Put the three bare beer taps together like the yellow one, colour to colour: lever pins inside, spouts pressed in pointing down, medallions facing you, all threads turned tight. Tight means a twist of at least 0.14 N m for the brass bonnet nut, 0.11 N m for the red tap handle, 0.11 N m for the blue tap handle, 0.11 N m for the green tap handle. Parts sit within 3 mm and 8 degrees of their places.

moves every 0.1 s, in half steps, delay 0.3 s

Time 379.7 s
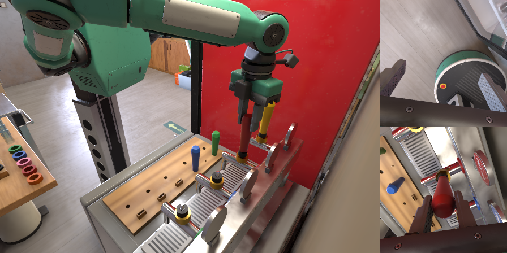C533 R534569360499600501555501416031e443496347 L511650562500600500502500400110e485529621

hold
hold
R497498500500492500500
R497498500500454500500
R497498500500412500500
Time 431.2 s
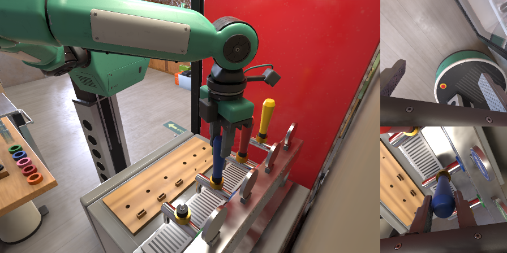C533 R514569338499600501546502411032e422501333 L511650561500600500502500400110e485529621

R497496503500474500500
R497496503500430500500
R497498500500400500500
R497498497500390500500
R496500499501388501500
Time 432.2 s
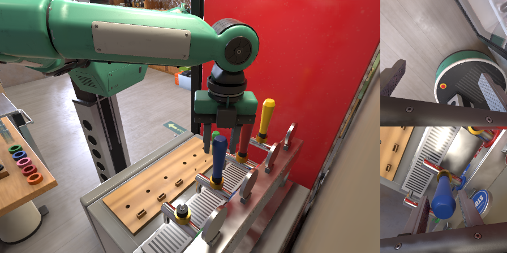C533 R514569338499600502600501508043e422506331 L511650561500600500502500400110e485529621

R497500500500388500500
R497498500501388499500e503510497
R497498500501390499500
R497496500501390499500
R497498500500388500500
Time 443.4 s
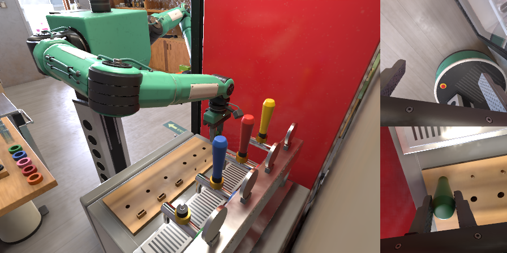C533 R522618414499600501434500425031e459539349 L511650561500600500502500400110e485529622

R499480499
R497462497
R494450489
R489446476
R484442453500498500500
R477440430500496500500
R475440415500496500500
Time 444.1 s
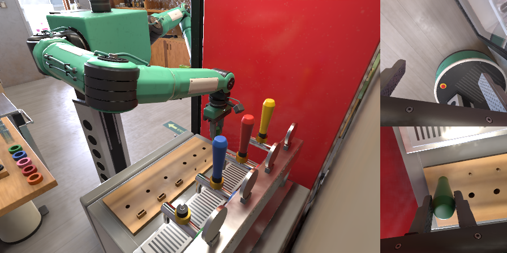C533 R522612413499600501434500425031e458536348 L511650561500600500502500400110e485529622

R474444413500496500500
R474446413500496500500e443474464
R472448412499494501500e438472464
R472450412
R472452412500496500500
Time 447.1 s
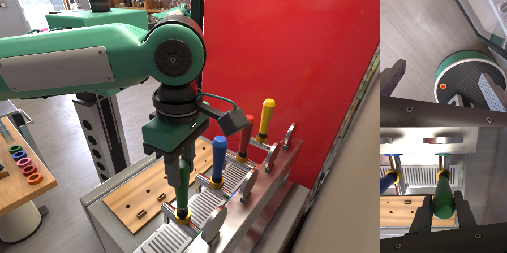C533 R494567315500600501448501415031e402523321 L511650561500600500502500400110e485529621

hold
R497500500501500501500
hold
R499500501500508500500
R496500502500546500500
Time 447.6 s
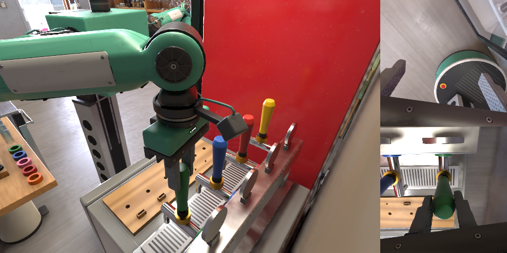C533 R494568316500600501448500415031e402522321 L511650561500600500502500400110e485529621

R497502500500588500500
R497502500500608500500
R497502500500612500500e501494501
R497504500499612499500
R497504500499612499500
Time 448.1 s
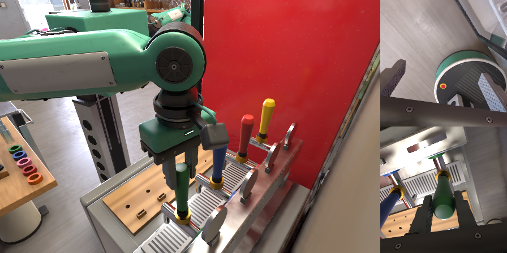C533 R494568315499600501416500445031e402522321 L511650561500600500502500400110e485529621

R497504500500612500500e501496501
R497504500500612500500
R496504502499612501500
R496504502499612501500e503490503
R496504502499612501500
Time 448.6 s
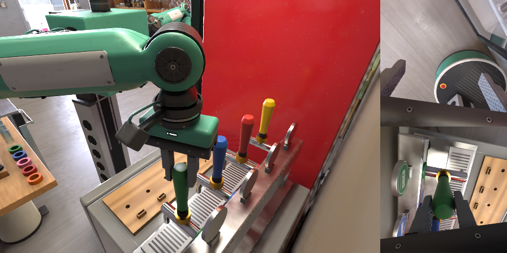C533 R494568316500600501411500545031e401521321 L511650561500600500502500400110e485529621

R496504502500612500500
R497504500500612500500
R497504500501612501500e506492503
R497504500501612501500
R497504500500612500500
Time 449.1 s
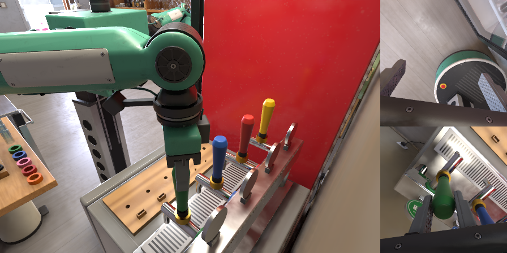C533 R494568316500600500494500600031e401519322 L511650561500600500502500400110e485529621

R497504500500612500500
R497504500499612501500e504488504
R497504500499612501500
R497504500499612501500
R497504500499612501500
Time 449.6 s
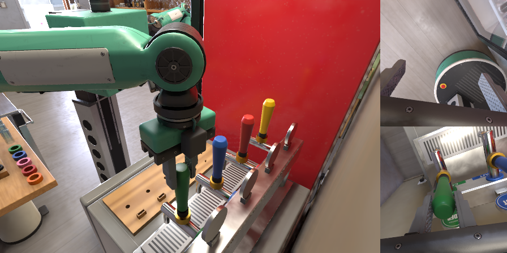C533 R494568316500600501583500555031e401518322 L511650561500600500502500400110e485529621

R496504499500612500500e506490503
R496504499500612500500
R496504499500612503500
R496504499500612503500
R494504500501604501500e506492503
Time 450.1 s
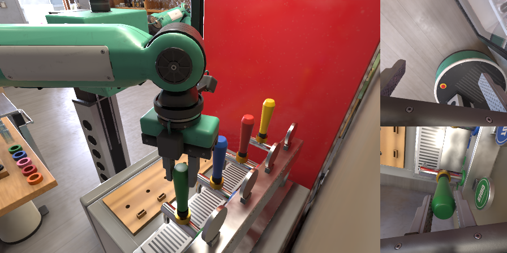C533 R495568316500600501590500456031e401515323 L511650561500600500502500400110e485529621

R494504500500566500500
hold
R496504502501504501500
hold
R496504502501500501512
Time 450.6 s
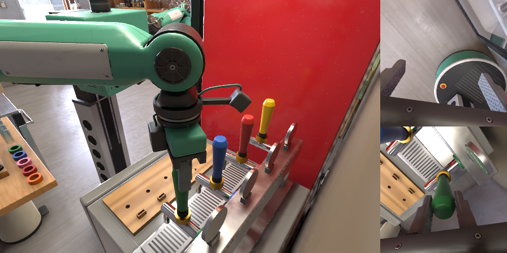C533 R494569316500600500530500405031e401513323 L511650561500600500502500400110e485529621

hold
hold
hold
R497498500500492500500
R497496500500454500500
R497496500501412501500
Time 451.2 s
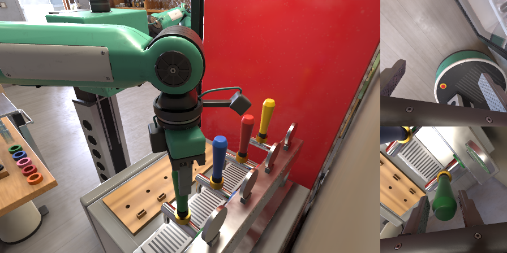C533 R494569316500600501529501404043e401513323 L511650561500600500502500400110e485529621

R499498499501392501500
R499500501500390500500e506504500
R499498501501388499500
R497496500500388500500
R497498500500388500500
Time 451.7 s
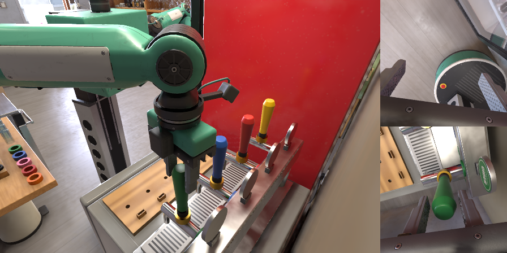C533 R494569316499600501575502434043e402515323 L511650561500600500502500400110e485529622

R497498500500388500500e503502500
R497498500501390501500
R497496503501390501500
R496498502501388499500
R497498500501388499500
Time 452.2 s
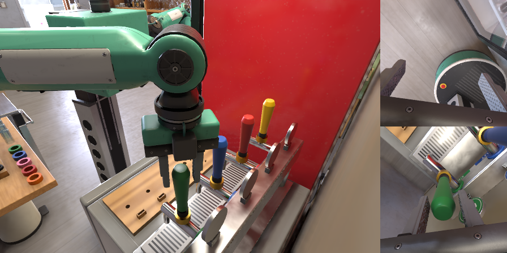C533 R494569316499600500595501532043e402517322 L511650561500600500502500400110e485529622

R497500500500390500500e506504500
R500498500500390500500
R499496501501388501500
R497498500501388501500
R497498500501388499500e501506499
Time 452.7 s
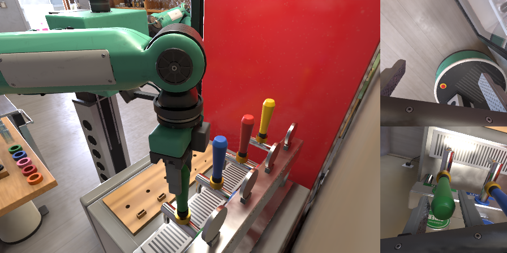C533 R494569316499600500521500598043e402519322 L511650561500600500502500400110e485529622

R497498500501388499500
R497496500501388501500
R497498500501390501500e507500501
R499498501500390500500
R499498501501388499500
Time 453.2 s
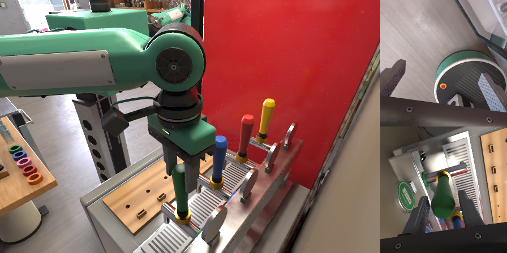C533 R494568316500600500426500567043e401520322 L511650561500600500502500400110e485529621

R496498502503388500500
R497498500500388500500
R497498500500390500500e506504500
R497498500500396500500
R497498500500434500500
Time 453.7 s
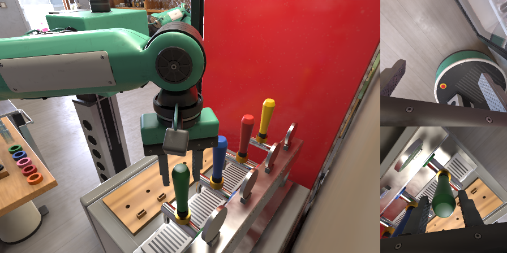C533 R494568316500600501405500469043e402522321 L511650561500600500502500400110e485529622

hold
hold
R499500501500500500460
R499500501500500500460
R497498500500500500460
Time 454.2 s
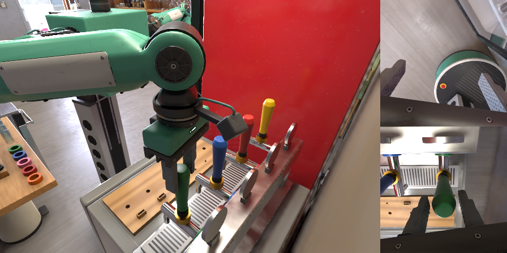C533 R494568316500600501448501415043e402523321 L511650561500600500502500400110e485529621

R497498500500500500490
R497498500500508500490
R497500500500546500490e501494501
R497500500500588500500
R497502500499608501500
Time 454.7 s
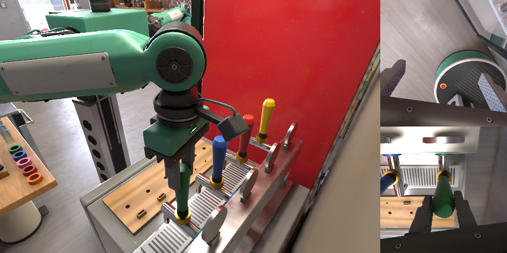C533 R494568316500600501448501415031e402523321 L511650561500600500502500400110e485529621

R497502500499612501500e503492503
R497504500499612501500
R496504502499612501500
R494504500499610501500
R494504500499610501500e504494501
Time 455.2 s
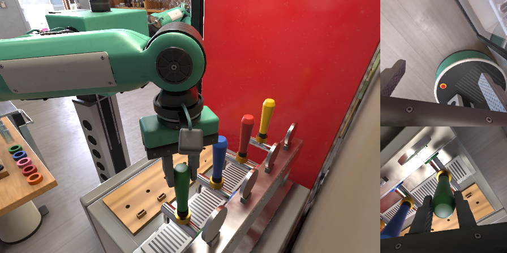C533 R494568316500600501403500474031e402522321 L511650561500600500502500400110e485529621

R494504500500612503500
R494504500501612501500
R494504500501612501500e506492503
R496504502500612503500
R496504502500612503500
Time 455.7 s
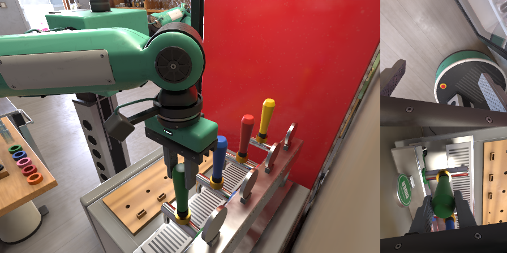C533 R494568316500600500429500570031e401520322 L511650561500600500502500400110e485529621

R496504502500612500500
R496504502500610500500e503490503
R497504500500610500500
R497504500500612500500
R497504500500612500500
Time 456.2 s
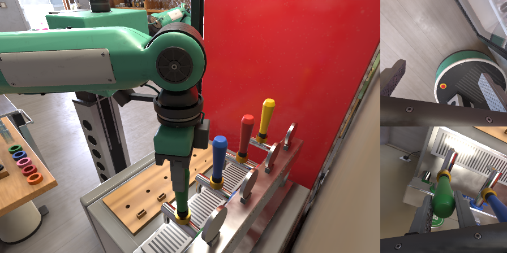C533 R494568316499600500525500597031e401519322 L511650561500600500502500400110e485529621

R497504500499612501500
R496504502499612501500e503490503
R496504502499610501500
R497504500499610501500
R496504499500612500500e506492503
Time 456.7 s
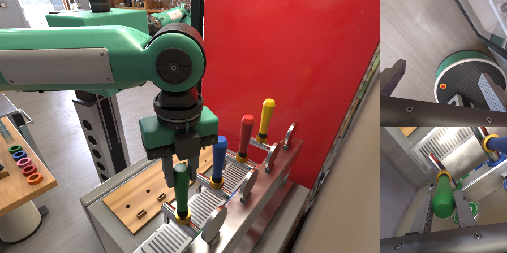C533 R494568316499600501596500527031e402517322 L511650561500600500502500400110e485529621

R494504500500604500500
R494504500499566501500
R497504500500524503500
hold
hold
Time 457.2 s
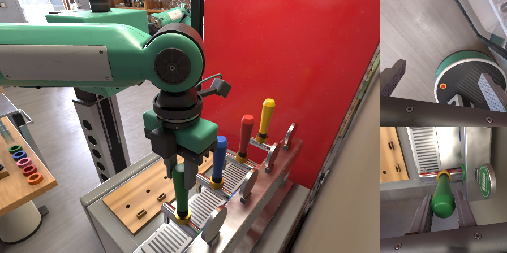C533 R494568316500600501573500432031e401515323 L511650561500600500502500400110e485529621

R496504502500498500512
hold
hold
hold
R497498500500492500500
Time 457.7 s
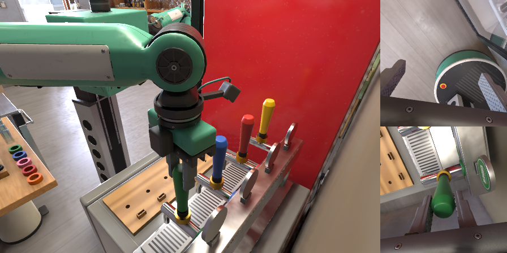C533 R494569316500600501565501424035e401514323 L511650561500600500502500400110e485529621

R497496500500454500500
R497498500501412501500
R497498500501394501500e506504500
R497498500501390499500
R499496501501388499500
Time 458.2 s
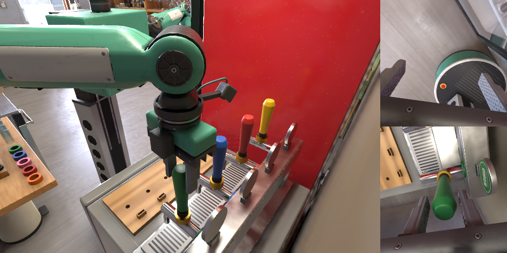C533 R494569316499600501576501435043e401515323 L511650561500600500502500400110e485529621

R497498500500388500500
R497498500500388500500e506504500
R497498500500388500500
R499498501500388500500
R497498500501390501500
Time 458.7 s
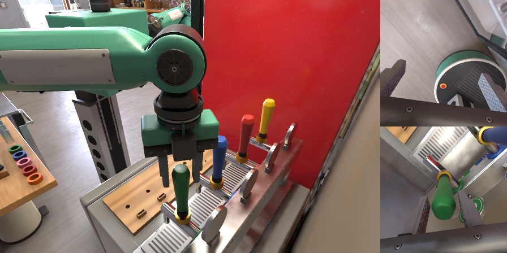C533 R494569316499600501595501531043e402517322 L511650561500600500502500400110e485529621

R497498500503390500500e503504500
R497498500501388499500
R499498501500388500500
R499498501500388500500
R499498501501390501500e503504500
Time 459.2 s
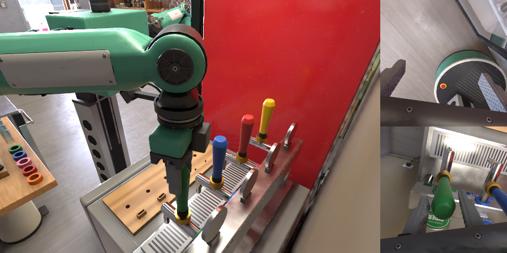C533 R494569316499600501521499598043e402519322 L511650561500600500502500400110e485529622

R497498500501390501500
R497496500501388499500
R497498500501388499500e503502500
R497498500500388500500
R499498501500390500500
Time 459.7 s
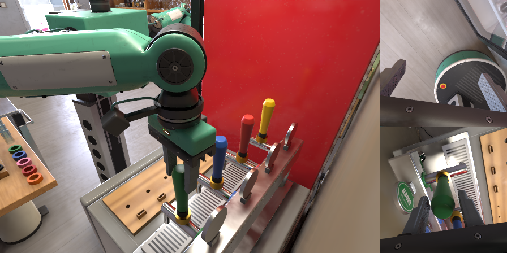C533 R494569316499600500426499567043e402520322 L511650561500600500502500400110e485529621

R499498501501390501500
R497498500501388501500
R497500500500388500500e503502500
R496500502500396500500
R496498502500436500500
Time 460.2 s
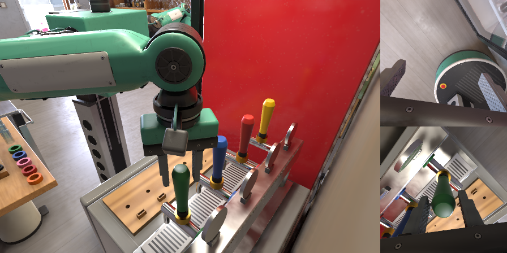C533 R494568316500600501405500470043e402522321 L511650561500600500502500400110e485529622

R497498500500478500500
hold
R499498501500500500460
R499498501500500500460
R497498500500500500460
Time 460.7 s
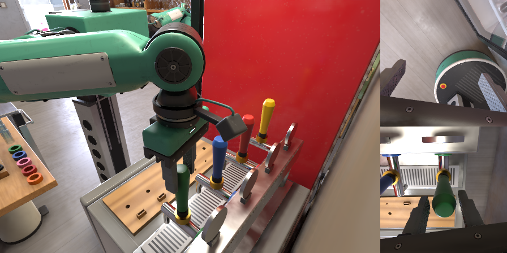C533 R494568316500600501448500415043e401523321 L511650561500600500502500400110e485529621

R497498500500500500490
R497498500500508500490
R497500500500546500490
R497500500500588500500
R497502500500608500500e501494501
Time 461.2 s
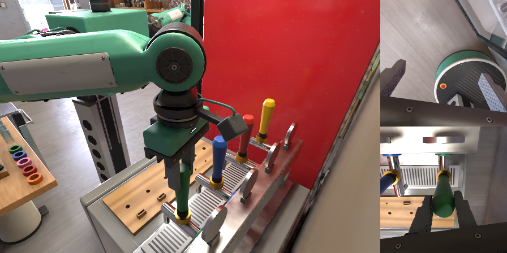C533 R494568316500600501448501415031e402523321 L511650561500600500502500400110e485529621

R497502500499612501500
R497504500499612501500
R496504499499610501500e503492503
R496504499499610501500
R494504500499612501500
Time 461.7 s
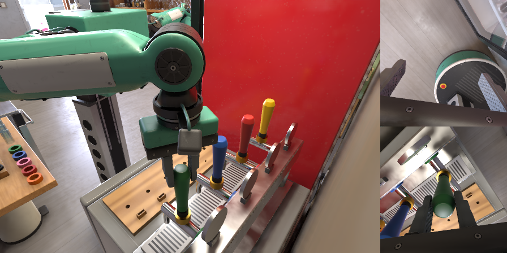C533 R494568316500600501403500474031e402522321 L511650561500600500502500400110e485529621

R494504500500612503500
R494504500501612501500e504494501
R496504502501612501500
R496504502500610503500
R496504502501610501500e506492503
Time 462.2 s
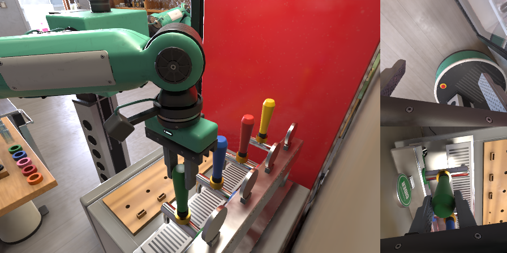C533 R494568316500600500429500570031e401521322 L511650561500600500502500400110e485529622

R496504502500612500500
R496504502500612500500
R496504502500612500500
R496504502500612500500e506490503
R496504502500610500500
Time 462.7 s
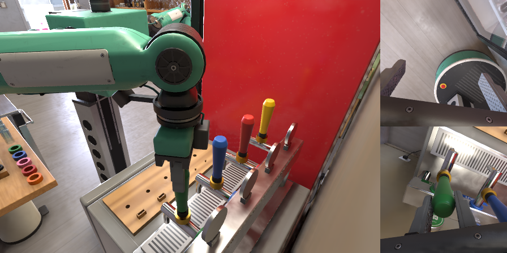C533 R494569315500600500525500597031e401519322 L511650561500600500502500400110e485529621

R497504500499610501500
R497504500499612501500
R497504500499612501500e507488504
R497504500500612500500
R497504500500612500500
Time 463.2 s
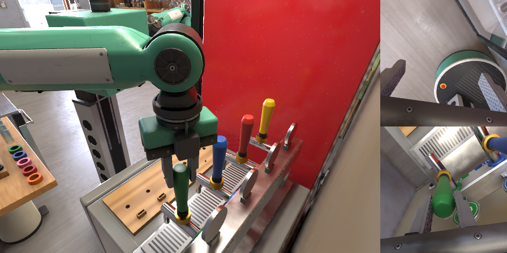C533 R494569316500600501596500527031e401517322 L511650561500600500502500400110e485529621

R497504500500604500500
R497504500501564501500
R497504500501522501500
R496504502
R496504502499500501500
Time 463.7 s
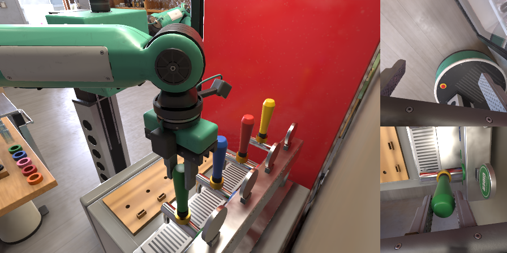C533 R494569316500600501573501432031e401515323 L511650561500600500502500400110e485529621

hold
hold
R497504500501498501512
hold
hold
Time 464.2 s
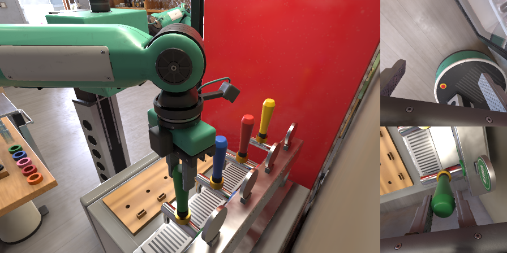C533 R494569316500600501565501424031e402515323 L511650561500600500502500400110e485529621

R496498502500500500500
R496496502500492500500
R497496500500454500500e504498501
R497498500501412499500
R499498501501392499500
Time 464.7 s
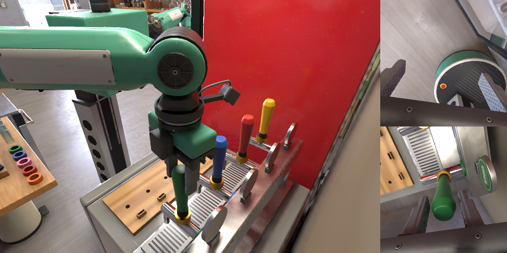C533 R494570316499600501566502425043e402515323 L511650561500600500502500400110e485529622

R497498500500390500500
R497498500500388500500e506502500
R497500500500388500500
R499498501500388500500
R497498500501390501500
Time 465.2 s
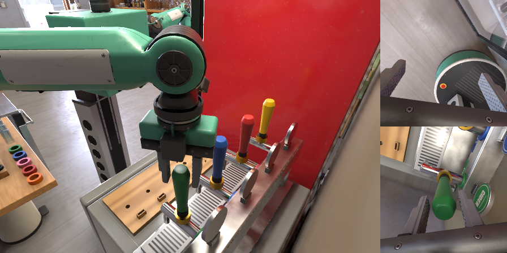C533 R494569316499600501599501490043e402517322 L511650561500600500502500400110e485529622

R497498500501390501500
R497498500501388499500e503502500
R499498501501388499500
R499496501500388500500
R497498500500388500500
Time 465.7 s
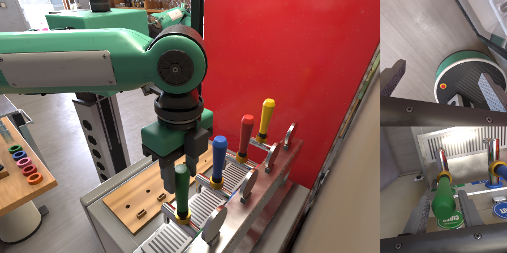C533 R494569316499600501559500581043e402519322 L511650561500600500502500400110e485529621

R497498500503390500500
R497500500501390501500e506504500
R499498501500388500500
R499496501501388499500
R497498500501390501500e503504500
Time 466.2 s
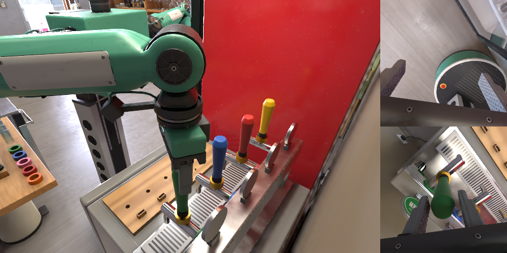C533 R494569316499600501459499591043e401521322 L511650561500600500502500400110e485529622

R497498500501390501500
R499498501501388499500
R497500500501388499500
R497498500500388500500e504500501
R497498500500388500500
